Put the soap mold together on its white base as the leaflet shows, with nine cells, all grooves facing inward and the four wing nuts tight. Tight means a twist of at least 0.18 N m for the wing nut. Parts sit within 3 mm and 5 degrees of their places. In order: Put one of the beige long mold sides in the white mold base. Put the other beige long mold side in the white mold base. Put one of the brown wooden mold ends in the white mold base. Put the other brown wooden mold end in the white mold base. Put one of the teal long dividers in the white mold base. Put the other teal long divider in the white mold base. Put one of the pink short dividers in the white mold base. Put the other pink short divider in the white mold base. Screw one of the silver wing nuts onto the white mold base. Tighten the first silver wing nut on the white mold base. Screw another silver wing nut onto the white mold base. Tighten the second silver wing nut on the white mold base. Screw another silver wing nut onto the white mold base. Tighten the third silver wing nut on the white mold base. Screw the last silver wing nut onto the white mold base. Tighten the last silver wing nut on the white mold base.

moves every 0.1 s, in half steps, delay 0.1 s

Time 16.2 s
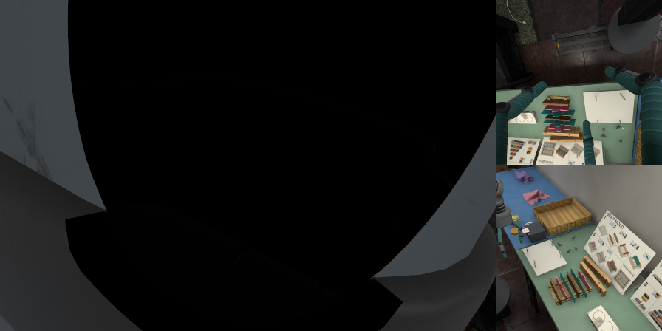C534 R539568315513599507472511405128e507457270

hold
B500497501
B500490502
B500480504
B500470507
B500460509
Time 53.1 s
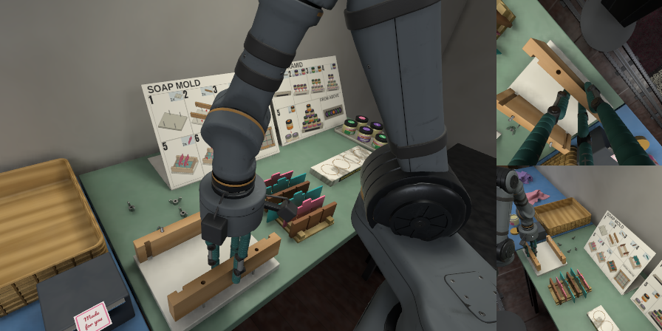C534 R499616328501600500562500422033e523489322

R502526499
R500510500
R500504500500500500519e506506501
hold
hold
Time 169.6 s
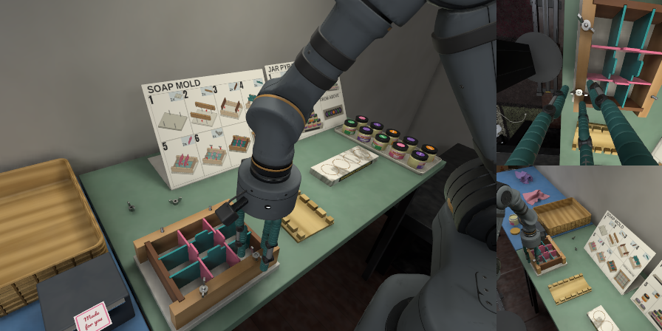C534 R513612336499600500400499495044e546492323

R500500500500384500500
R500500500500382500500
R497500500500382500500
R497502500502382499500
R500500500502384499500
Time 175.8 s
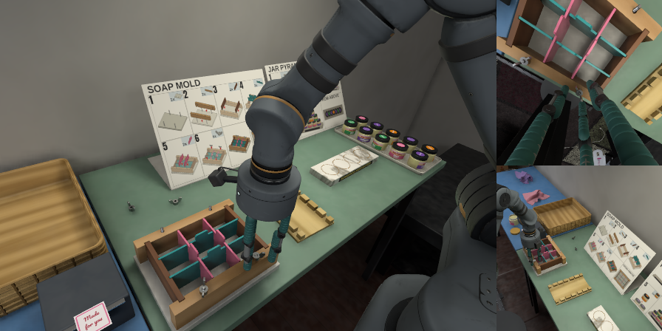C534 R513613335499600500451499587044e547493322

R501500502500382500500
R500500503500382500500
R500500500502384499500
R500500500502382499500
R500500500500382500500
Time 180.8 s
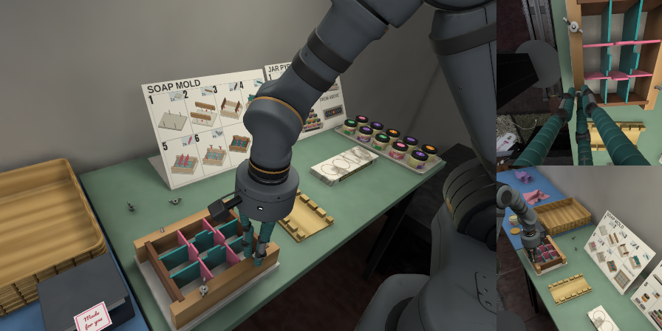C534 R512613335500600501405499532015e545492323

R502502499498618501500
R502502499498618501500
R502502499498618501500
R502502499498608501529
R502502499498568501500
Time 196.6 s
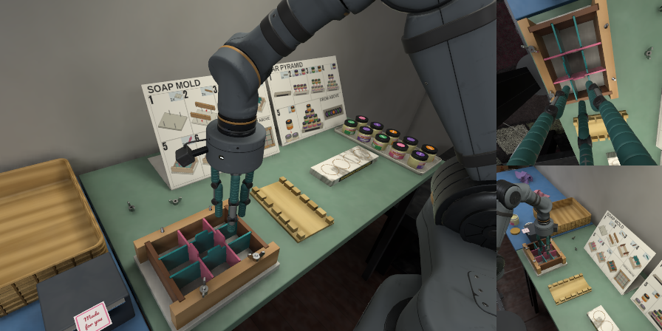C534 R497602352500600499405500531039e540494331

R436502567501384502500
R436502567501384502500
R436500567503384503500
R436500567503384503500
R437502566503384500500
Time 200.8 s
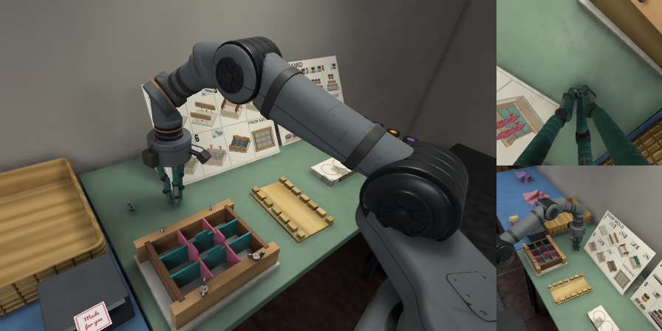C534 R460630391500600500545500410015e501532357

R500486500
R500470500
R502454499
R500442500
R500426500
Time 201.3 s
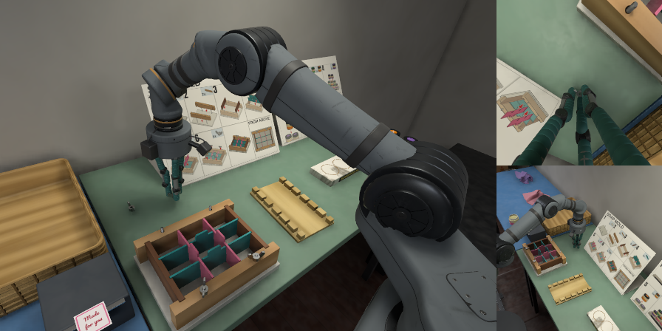C534 R460623391500600500545500410015e502528357

R502414499499496498500
R514414489499486498500e522456485
R530424476500470500500
R553450457500436500500
R571476441499406498500
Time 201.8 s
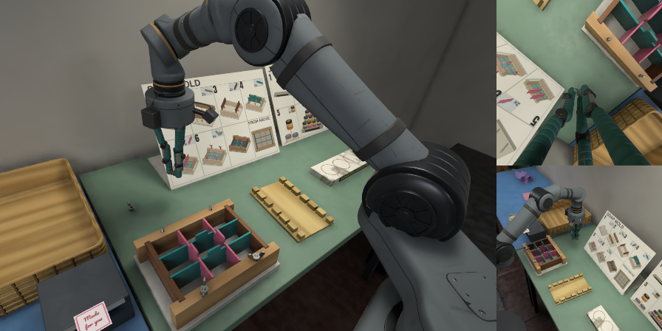C534 R464602387499600501559501419015e508515353

R579494432499394498500
R581500432499396498500
R569500442497412497500
R552500456497434497500
R530508473497460497500
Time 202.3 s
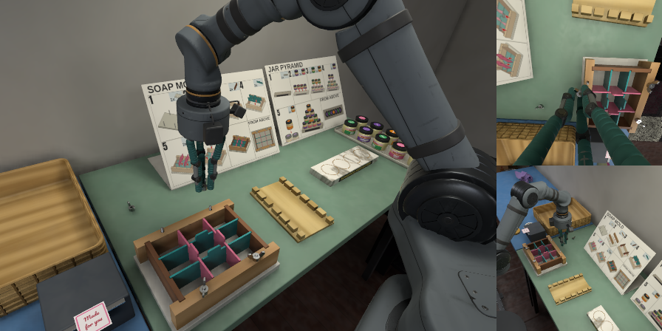C534 R483600371499600501600501494015e526501342

R516514487499480498500
R506512495
R502510499500498500500
R500508500
R500506500
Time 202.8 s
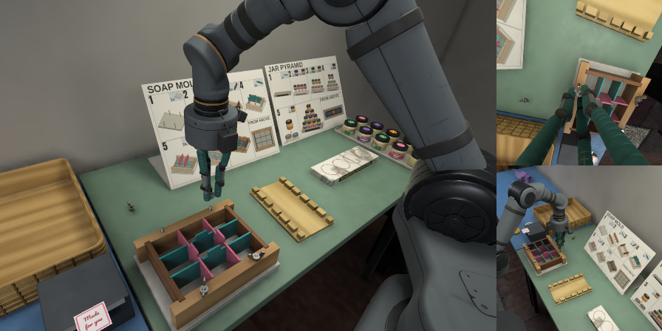C534 R487603368500600501600500509015e529499340

hold
hold
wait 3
R498510501
R497522503
R497526503
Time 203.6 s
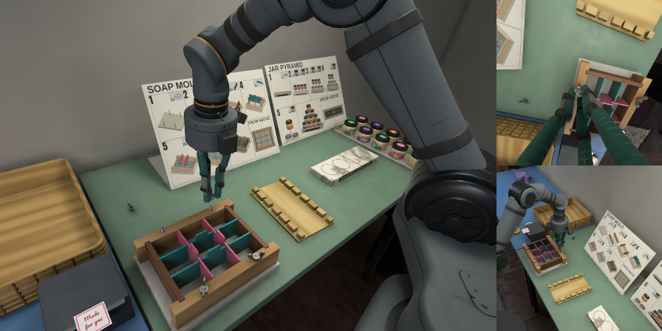C534 R486604368500600501600500509015e528500341

R497524503
R500518503
R500514503
R500512500
R500510500
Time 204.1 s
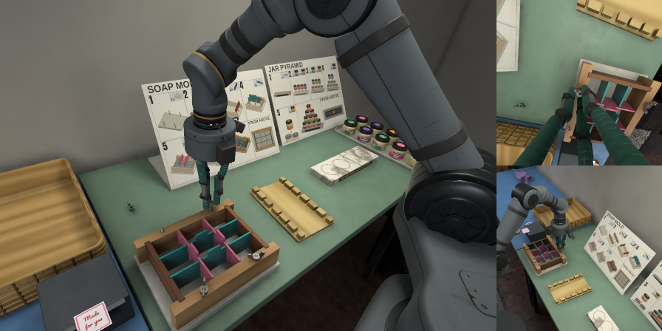C534 R486610369500600501600500509015e526503342

R500508500
hold
R500500500
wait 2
R500502500
R500506500
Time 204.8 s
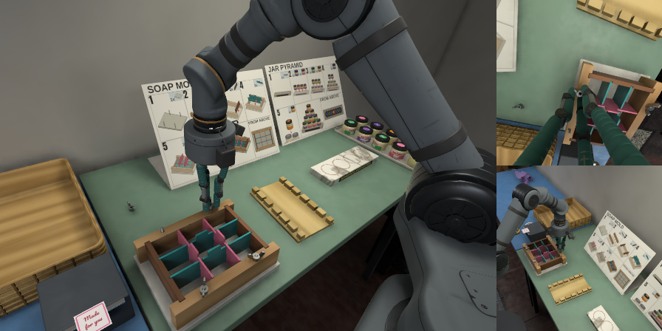C534 R486612369500600501600500509015e526503343

R500506500
R500506500500508500500
R501504502500546500500e506510501
R501504502498590501500
R501504502500612503500
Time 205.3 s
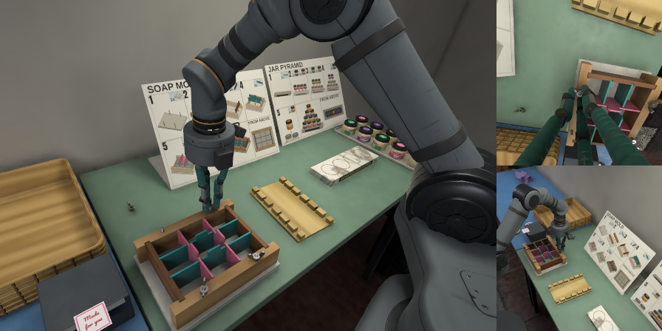C534 R486612369500600501600500495015e526505343

R501504502501614502500
R503504500500616500500
R503504500500616500500
R502504499501616502500
R502504499501616502500e507506497
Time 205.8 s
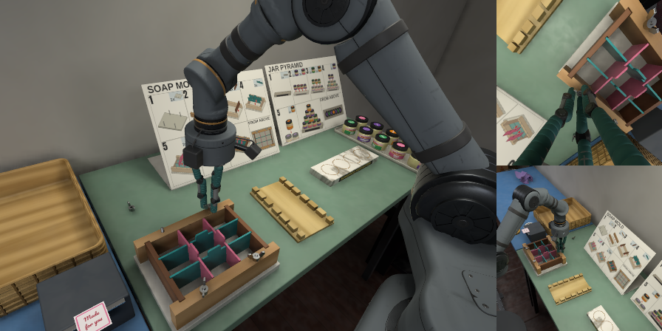C534 R486612369500600500546500411015e526505343

R502504499501616502500
R502504499501616502500
R499504498500616500500
R499502498500614500500
R499502498501614502500
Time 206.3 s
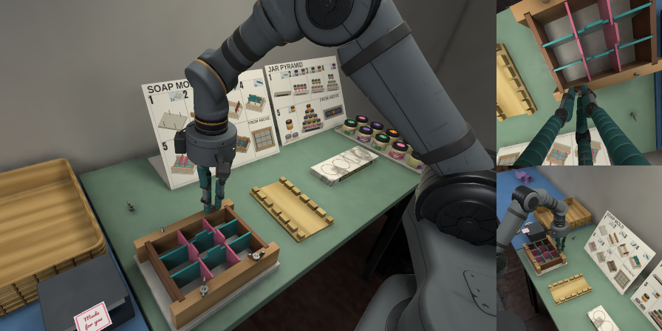C534 R487612369500600500444500417015e527505343

R499502498501616502500
R497502500500614500500e502506499
R497502500500614500500
R497502500500614500500
R497502500500614500500
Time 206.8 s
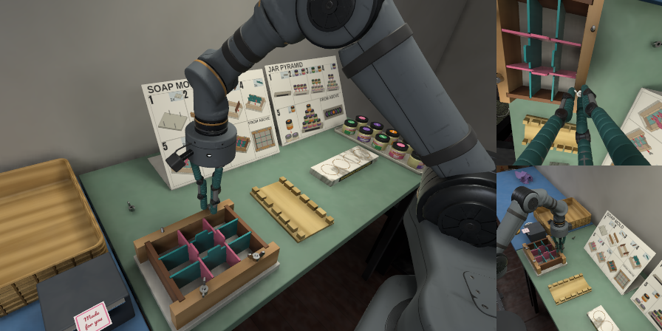C534 R486613368500600500400500509015e527506342

R498502501500616500500e504508499
R497502503500614500500
R497502503500614500500
R497502503500614500500
R497502503500616500500
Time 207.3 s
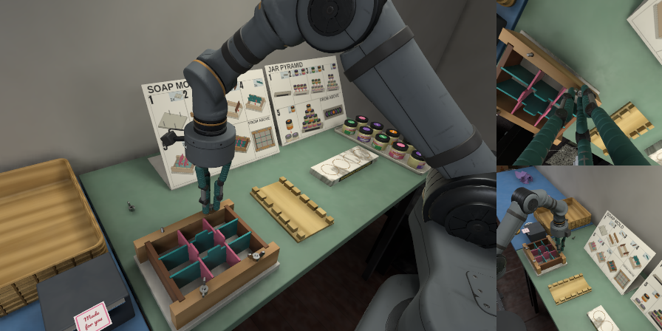C534 R486613368500600500459500591015e528507342

R500500503500606500529
R500500503500568500500
hold
hold
hold
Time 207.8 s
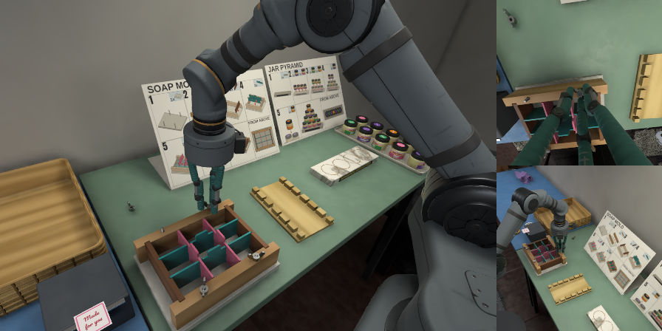C534 R486613369500600500530500595027e528507342

hold
hold
hold
R500500497500452500500
R500500497500404500500e503502497
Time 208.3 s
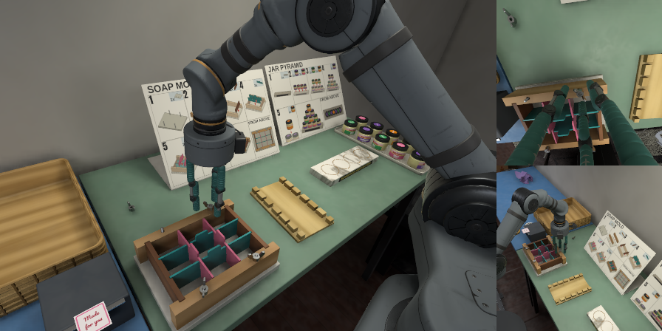C534 R486613369500600500526500597044e528507342

R502500499500384500500
R503500500500382500500
R502500499500382500500
R502500499500382500500
R503500500500382500500
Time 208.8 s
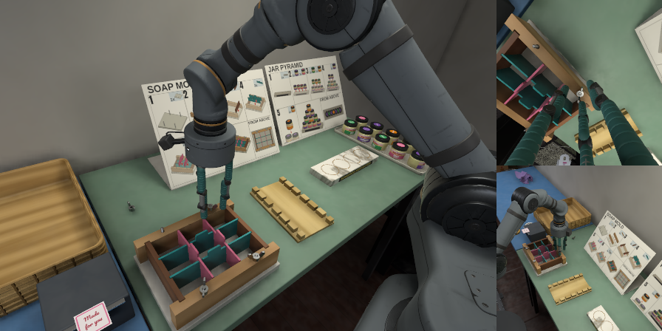C534 R486613368500600500428499569044e528506342

R500500500500384500500
R500500500500384500500
R501500502500384500500e501500502
R501500502500384500500
R500500500500382500500
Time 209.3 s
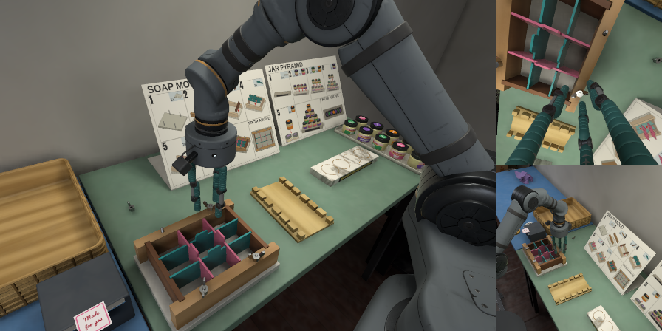C534 R486613368499600500405499468044e527505342

R500500500500382500500
R500500500502382499500
R501500502502382499500e502504499
R501500502500382500500
R501500502500384500500
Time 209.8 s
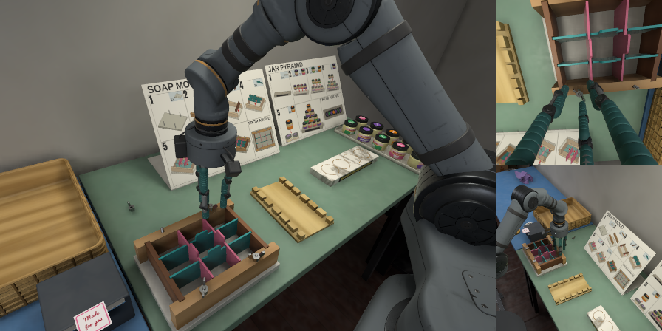C534 R487613368499600501485501401044e527505342

R498500501500382500500
R498500501502382499500
R500500500502382499500
R500500500500384500500
R498500501499384498500
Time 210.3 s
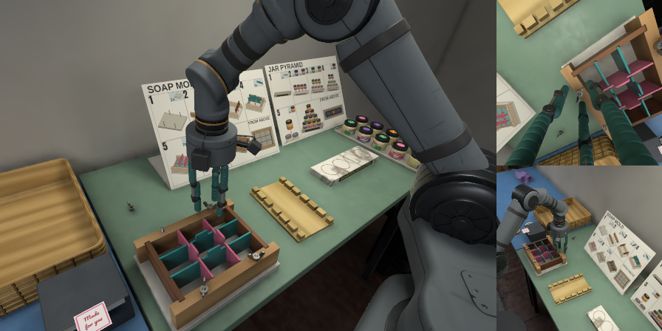C534 R486612369499600501581501441044e527504342

R500500503502382499500e500504500
R500500500502390499460
R502498499500432500460
R500500500500476500460
R498500501500496500462
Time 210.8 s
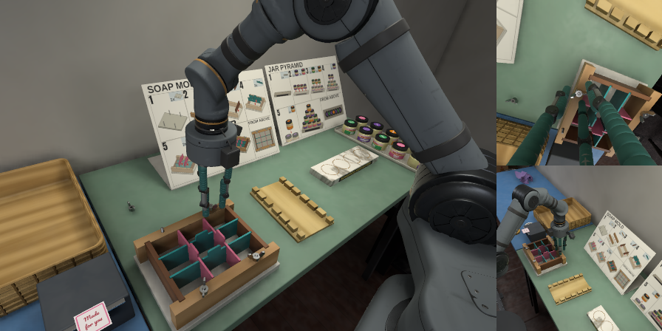C534 R486612369499600500598500522030e526504343

hold
hold
R500500500
hold
hold
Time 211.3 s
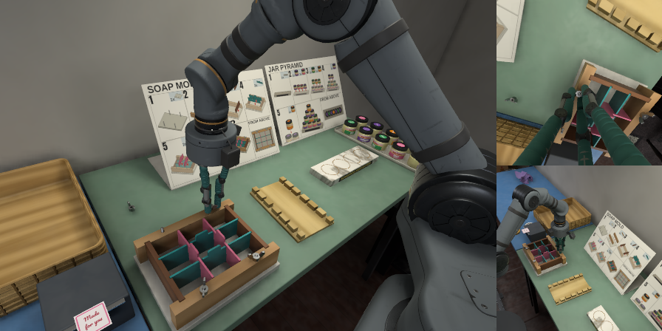C534 R486612369500600500598500522016e526504343

hold
R500500500500550500500
R500500500500598500500
R500500500502616499500
R500500500502616499500e500504497
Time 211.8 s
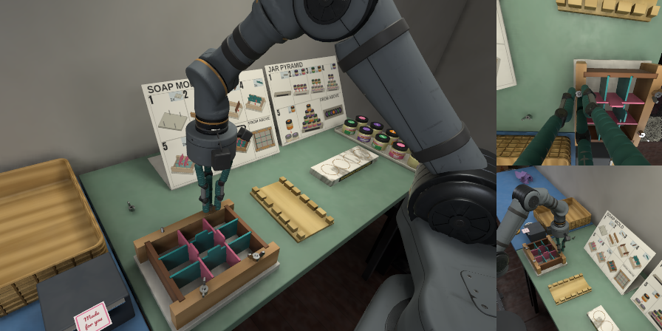C534 R487612369499600500597501477016e526504343

R500500500500620500500
R500500500500620500500
R500500500500616500500
R500500500500618500500
R500500500500618500500e500506500
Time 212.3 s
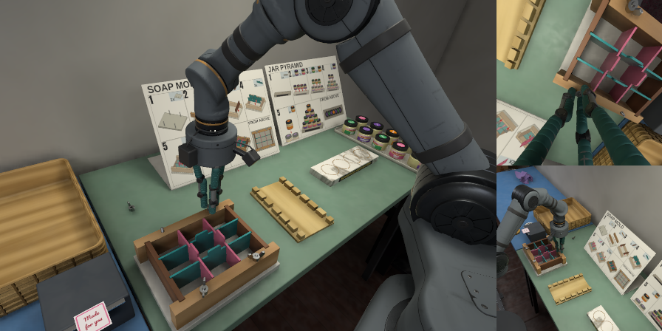C534 R486612368499600500524501403016e527504342

R500500500500618500500
R500500500500618500500
R500500500498618501500
R500500500498618501500e501504502
R500500500498618501500
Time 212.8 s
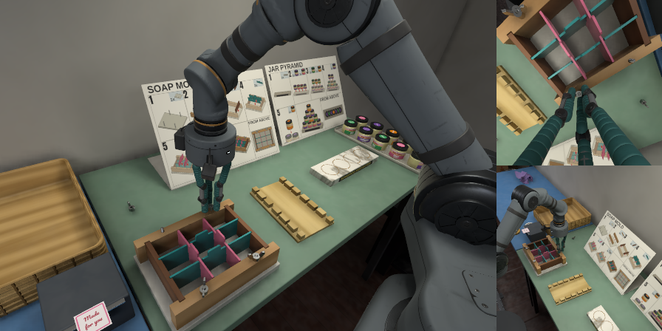C534 R486613368500600501418500443015e527505342

R500500500498618501500
R500500500498620501500e506508501
R500500500498620501500
R500500500498618501500
R500500500500616500500
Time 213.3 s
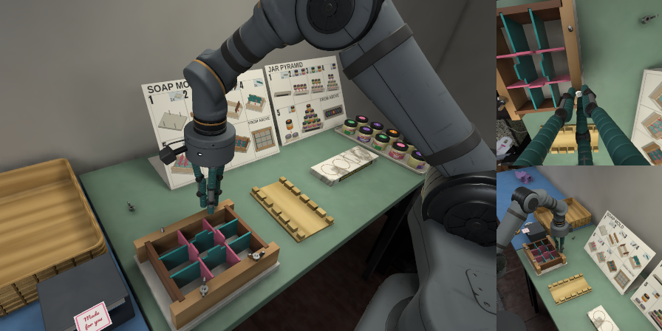C534 R486613369499600501407499537015e527506342

R500500500500618500500
R500500500498618501500
R500500500498618501500
R500500500498618501500e506508501
R500500500500610500528
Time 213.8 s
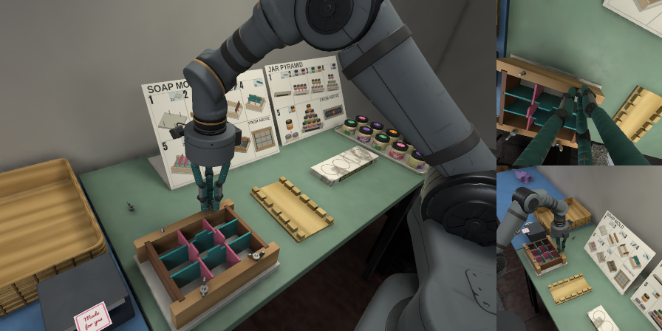C534 R486613369500600500491500600015e527506342

R500500500501568502500
R499500498501526502500
hold
R500500500
hold
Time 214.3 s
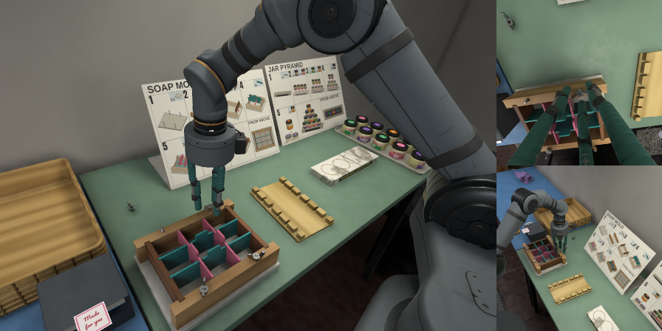C534 R486613369500600501533499595042e528507342

hold
hold
R500500500500452500500
R500500500500402500500
R499500498500384500500
R499500498500382500500
